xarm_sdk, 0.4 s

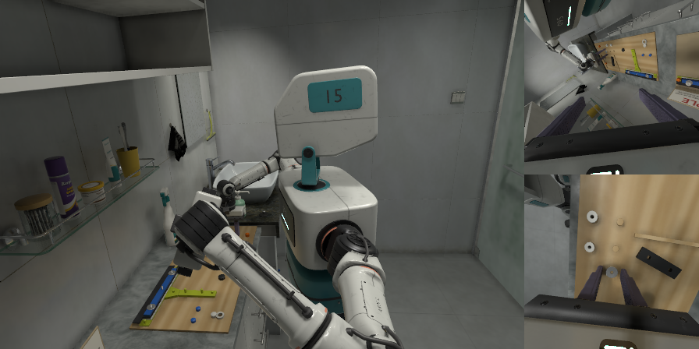R 311 -446 27, 0 0 -100, 97 -24 0, 42. L 382 168 425, 16 -86 -48, 38 51 -77, 128. Base. Camera 296 804 765, -11 -94 -33, -99 13 -7
right.set_servo_cartesian([311.4, -446.2, 27.0, -179.9, 0.3, 75.9])
right.set_gripper_position(278)
left.set_servo_cartesian([382.4, 168.0, 425.4, -122.1, 24.2, 176.1])
left.set_gripper_position(850)
base.move(0.0, 0.0, 0.0)

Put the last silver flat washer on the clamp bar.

right.set_servo_cartesian([311.6, -446.2, 27.5, -180.4, 0.2, 75.9])
right.set_gripper_position(138)
left.set_servo_cartesian([382.4, 168.0, 425.5, -122.1, 24.2, 176.1])
base.move(0.0, -0.1, 0.0)
